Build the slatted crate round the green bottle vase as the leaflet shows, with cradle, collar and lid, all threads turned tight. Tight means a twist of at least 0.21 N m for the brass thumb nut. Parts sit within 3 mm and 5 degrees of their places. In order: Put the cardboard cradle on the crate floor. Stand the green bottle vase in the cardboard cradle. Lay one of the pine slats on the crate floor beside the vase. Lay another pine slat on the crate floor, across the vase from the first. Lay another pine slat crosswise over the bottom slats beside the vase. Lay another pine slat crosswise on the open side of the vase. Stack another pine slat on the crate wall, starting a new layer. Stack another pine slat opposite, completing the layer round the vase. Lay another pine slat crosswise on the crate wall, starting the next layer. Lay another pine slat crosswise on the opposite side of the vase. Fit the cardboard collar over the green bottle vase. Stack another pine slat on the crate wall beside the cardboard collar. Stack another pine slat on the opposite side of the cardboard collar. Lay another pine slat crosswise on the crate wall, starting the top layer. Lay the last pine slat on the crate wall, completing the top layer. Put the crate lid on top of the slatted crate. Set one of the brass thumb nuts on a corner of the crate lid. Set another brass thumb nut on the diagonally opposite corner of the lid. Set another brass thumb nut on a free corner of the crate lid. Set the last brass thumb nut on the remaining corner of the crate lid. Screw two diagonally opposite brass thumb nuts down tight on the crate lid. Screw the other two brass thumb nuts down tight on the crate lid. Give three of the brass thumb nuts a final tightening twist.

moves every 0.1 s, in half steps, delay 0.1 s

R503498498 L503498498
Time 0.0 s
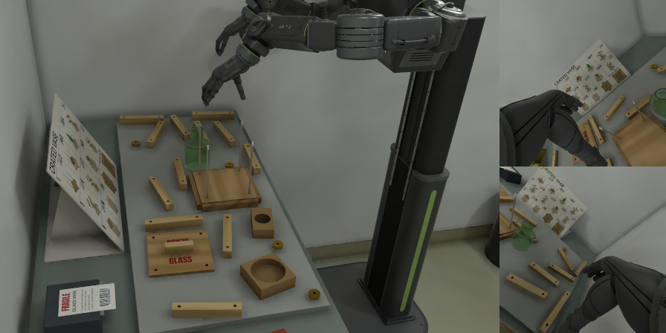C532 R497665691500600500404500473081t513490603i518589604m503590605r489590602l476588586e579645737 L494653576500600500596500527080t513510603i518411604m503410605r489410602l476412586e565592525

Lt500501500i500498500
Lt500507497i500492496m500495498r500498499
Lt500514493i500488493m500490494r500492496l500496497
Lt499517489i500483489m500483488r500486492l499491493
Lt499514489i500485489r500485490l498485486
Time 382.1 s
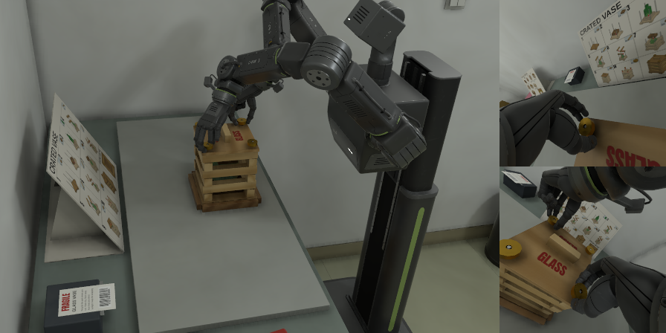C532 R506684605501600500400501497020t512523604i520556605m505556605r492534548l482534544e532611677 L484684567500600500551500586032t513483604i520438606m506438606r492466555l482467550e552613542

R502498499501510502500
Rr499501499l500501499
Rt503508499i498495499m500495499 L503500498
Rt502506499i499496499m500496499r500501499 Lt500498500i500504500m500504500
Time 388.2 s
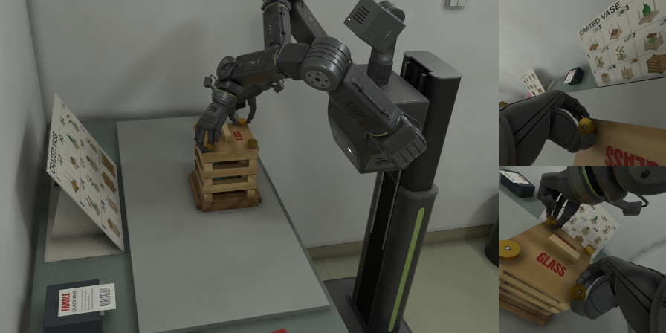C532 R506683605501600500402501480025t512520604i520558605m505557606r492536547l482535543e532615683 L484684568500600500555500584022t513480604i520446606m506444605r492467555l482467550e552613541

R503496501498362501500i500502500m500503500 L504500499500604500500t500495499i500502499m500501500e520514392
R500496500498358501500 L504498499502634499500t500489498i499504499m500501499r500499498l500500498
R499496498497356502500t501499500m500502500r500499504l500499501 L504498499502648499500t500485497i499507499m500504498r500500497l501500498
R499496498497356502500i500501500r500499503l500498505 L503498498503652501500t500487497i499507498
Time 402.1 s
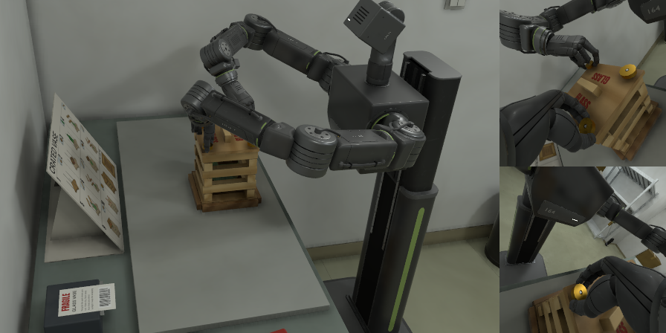C532 R506684605500600500576500435023t513521605i520556606m505557605r491533555l482533550e514645686 L484684568500600500501500400024t513480605i520444605m505444605r492465547l482465543e545650508

R503498501500514500500t500505499i500497499m500498499 L502492499498432501500t500502500i500497500m500497500
R501500502500528500500t501510497i499495498m500497498r500501499l500501499 L503492501498396501500t500503500i500497500m500496500e553440461
R501500502500564500500t502515496i499493497m500495497r500500497l501500498 L503494501500366500500i500497500m500496500r500500503l500500502e563414469
R503498501500598500500i499493498l501500498 L506494501501354502500t500501500r500501503l500501503
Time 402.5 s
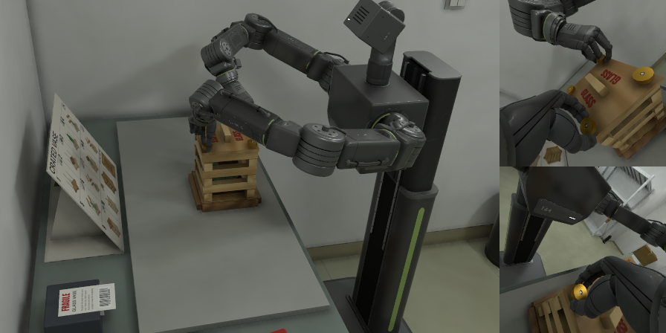C532 R506684605500600500569500428021t512522604i520555605m505556605r491534554l482533549e516645689 L484684568500600498537498407030t512483605i520440605m505441605r492465547l482465543e552642503

R503498501500624500500r500500498l501500498e557470565 L506496501502348503500r500501506l500502505
R503498501500638500500r500500498l501500498 L507496503502348503500i500499500
R503498501497642499500r500500498l500500498 L503496501502346503500r500501503l500500503e522374603
R503498501496644501500 L502496499501346504500r500500502l501500501
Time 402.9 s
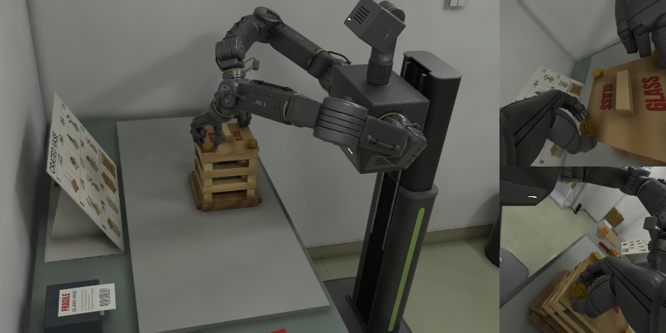C532 R506685605500600502512502401020t512523604i521556605m506556605r491533552l483533546e524639698 L484683568502600499593498463032t512483605i520439605m505439605r492466553l482467548e558623510

R503498501496642501500t503512497i498492498r500500498l500500498 L498496497499344506500r500500502l501500501e487424633
R503498501497642502500 L498496497496342505500l500500501e468460631
R503498501498644501500e515414441 L498498497495342503500l500500501e460480639
R503498501499646503500t503511497r500501498l500501499 L502500499495350503500l500500501
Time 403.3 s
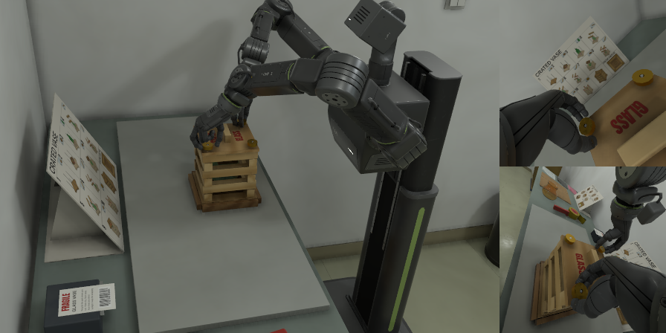C532 R506685605501600501440502420020t512523604i520556605m506556605r492533549l482533544e531627696 L484683568502600501590498543032t512483605i520438605m505439605r492467555l482467549e556614529

R502498499499646503500e500408386 L504504502495390503500
R502498499501638504500e507406369 L505504504497436502500
R502498499502602506500 L506504501
R502498499502560506500
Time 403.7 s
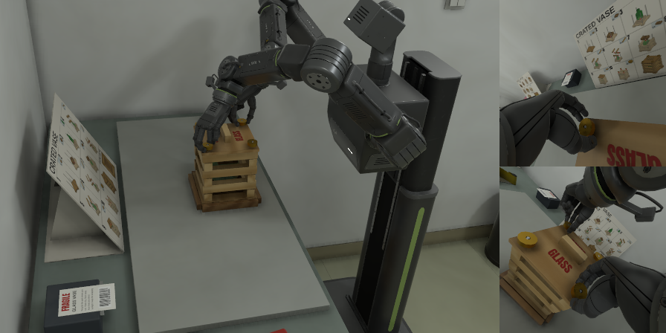C532 R506685605502600499402502483020t514523604i520556606m506556605r492534548l482534544e531613679 L484684568500600500553500585032t512483605i520438605m505439605r492466555l482467550e551614541

R503498501
hold
hold
hold
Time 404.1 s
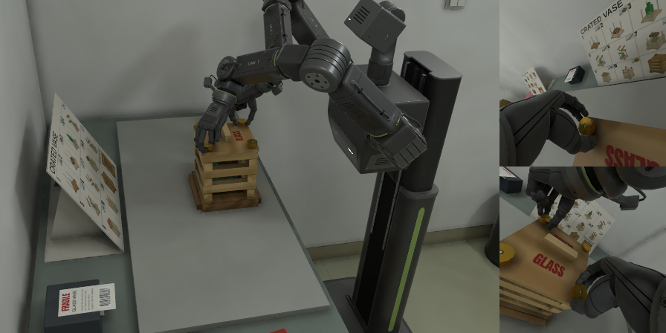C532 R506684605500600500400500500020t514522604i520556605m506555604r492534548l482534544e532611675 L484684568500600500551500586032t512483605i520438605m505439605r492466555l482467550e551614541

R503498501500498500500t500509498i499494498m500497499r500501500l500501499 Lt500497500i500502500m500503500
R502498499500494500500t500503500i500498500m500499500l500501500 L503498501500502500500t500495500i500504500m500505500
R502496499500484500500t500499500i500501500m500501500r500499500l500500501 Lt500495500i500504500m500505500
R502494499500470500500t500499500i500501500m500501500r500499500l500499501 L503498501500506500500t500495500i500504500m500505500
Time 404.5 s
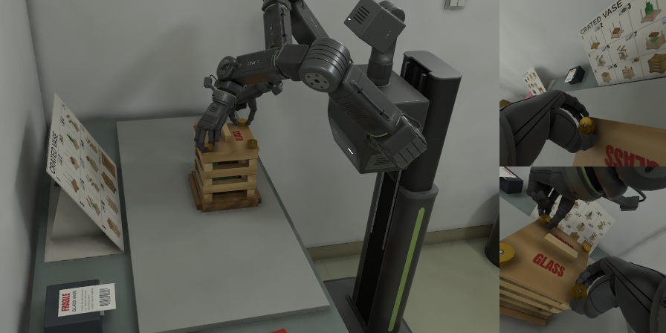C532 R506684605500600500400500498022t514521605i520556606m505556605r492534548l481535543e532612676 L484684568500600500551500586025t512480605i520442605m505443605r492466555l482467550e551614541

R503492501500436500500t500498500i500502500m500502500l500499500 L503500501498514501500t501500500i500504500m500501500e505496497
R503492501500402500500t500498500i500502500m500503500 L502500499500530500500t500501500i500504501
R503494501500376500500t500497500i500503500m500504500e496584612 L503500501500566500500t500497499i499500500m500503499
R503496501498364501500 L503500501500604500500t500491498i499502499m500505499r500500499l500500499e521514396
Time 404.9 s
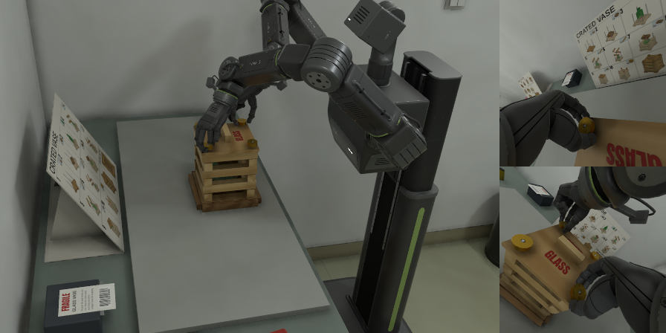C532 R506684605501600501410501456028t513519604i520559606m505560605r492534548l481534544e531619688 L484684568500600500563500578023t513480605i520444606m505443606r492466555l482467550e553613539

R502496499498358501500i500503500r500500503l501500503 L503498501500634500500t501486497i499504498m500507498r500500497l500500498
R501496497496356501500 L503498498500648500500i500505498l501500498
R499496498496356501500t499499500r500501504 L502498499501652502500i500506498m500508497l501500498
R497496499496356501500r500501503 L502498499501654502500r500500498l501500498e517580372
